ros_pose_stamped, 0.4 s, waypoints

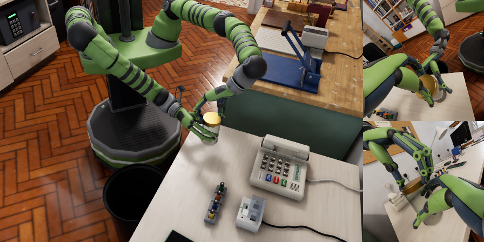R 754 125 799, 46 79 -41, 89 -40 23, 71, tips 14 -1 146, 23 85 144, 6 86 144. L 760 116 875, 1 0 -100, 33 94 0, 67, tips 15 -1 145, 22 -82 144, 6 -83 144. Camera 1476 -348 1621, -67 31 -68, 39 92 4
right_pose: {position: {x: 0.7537, y: 0.1248, z: 0.7989}, orientation: {x: -0.668, y: -0.509, z: -0.502, w: 0.207}}
right_gripper: {position: 0.0712}
right_thumb: {thumb_x: 0.0142, thumb_y: -0.0007, thumb_z: 0.1457}
right_index: {index_x: 0.0233, index_y: 0.0853, index_z: 0.1438}
right_middle: {middle_x: 0.0057, middle_y: 0.0858, middle_z: 0.1439}
left_pose: {position: {x: 0.7604, y: 0.1159, z: 0.8750}, orientation: {x: 0.169, y: 0.986, z: -0.001, w: 0.003}}
left_gripper: {position: 0.0671}
left_thumb: {thumb_x: 0.0153, thumb_y: -0.0006, thumb_z: 0.1450}
left_index: {index_x: 0.0224, index_y: -0.0821, index_z: 0.1438}
left_middle: {middle_x: 0.0057, middle_y: -0.0833, middle_z: 0.1437}

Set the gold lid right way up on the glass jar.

right_pose: {position: {x: 0.7537, y: 0.1244, z: 0.7987}, orientation: {x: -0.667, y: -0.509, z: -0.503, w: 0.207}}
right_gripper: {position: 0.0560}
right_thumb: {thumb_x: 0.0151, thumb_y: 0.0229, thumb_z: 0.1482}
right_index: {index_x: 0.0221, index_y: 0.0650, index_z: 0.1406}
right_middle: {middle_x: 0.0055, middle_y: 0.0729, middle_z: 0.1410}
left_pose: {position: {x: 0.7595, y: 0.1158, z: 0.8709}, orientation: {x: 0.198, y: 0.980, z: -0.002, w: -0.001}}
left_gripper: {position: 0.0522}
left_thumb: {thumb_x: 0.0169, thumb_y: -0.0297, thumb_z: 0.1481}
left_index: {index_x: 0.0207, index_y: -0.0619, index_z: 0.1399}
left_middle: {middle_x: 0.0060, middle_y: -0.0731, middle_z: 0.1417}
